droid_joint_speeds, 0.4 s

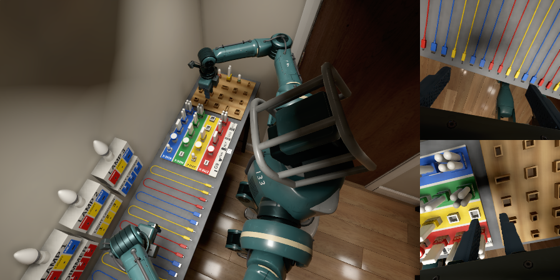R joints 93 77 -89 109 92 -93 38, 405 -381 157, 0 1 -100, -10 -99 0, 28. L joints -26 126 29 114 119 -76 37, 394 314 234, 0 0 -100, 0 -100 0, 110. Torso joints 419. Base. Camera 169 322 1045, 16 -46 -87, -96 -27 -4

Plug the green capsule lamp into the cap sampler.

[-0.11, 0.56, 0.05, -0.12, -0.05, 0.04, -0.68, 0.74, 0.00, 0.00, 0.00, 0.00, 0.00, 0.00, 0.00, 0.00, 0.000, 0.000, 0.000, 0.000]
